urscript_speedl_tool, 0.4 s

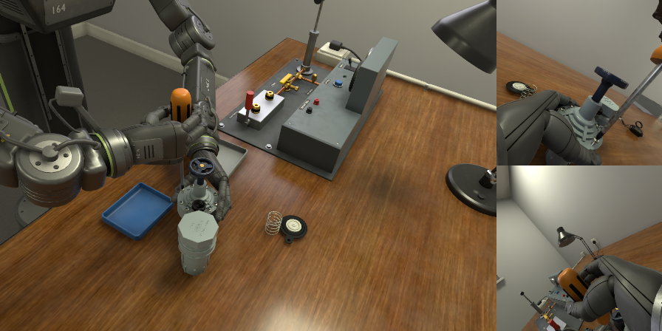R -59 316 458, 21 12 97, 98 -6 -21, 23, tips 13 21 104, 20 57 105, 5 57 105, -8 34 55, -19 34 49. L -33 496 429, -39 31 -87, -91 0 42, 72, tips 12 1 105, 18 -88 105, 3 -79 107, -10 -78 103, -23 -77 90. Camera 566, 8 67 74, 99 -12 0

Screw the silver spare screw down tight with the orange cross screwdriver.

speedl(in_tool([-0.001, 0.000, -0.001, 0.07, 0.01, -0.01]), a=5) # right
rq_move(192) # right
set_thumb([0.000, 0.007, 0.000]) # right
set_index([0.000, -0.003, -0.002]) # right
set_middle([0.000, -0.008, 0.000]) # right
set_ring([0.000, 0.000, 0.000]) # right
set_little([0.002, -0.003, 0.003]) # right
speedl(in_tool([0.000, 0.000, 0.000, 0.00, 0.00, 0.00]), a=5) # left
rq_move(76) # left
set_thumb([0.000, 0.000, 0.000]) # left
set_index([0.000, 0.000, 0.000]) # left
set_middle([0.000, 0.000, 0.000]) # left
set_ring([0.000, 0.000, 0.000]) # left
set_little([0.000, 0.000, 0.000]) # left
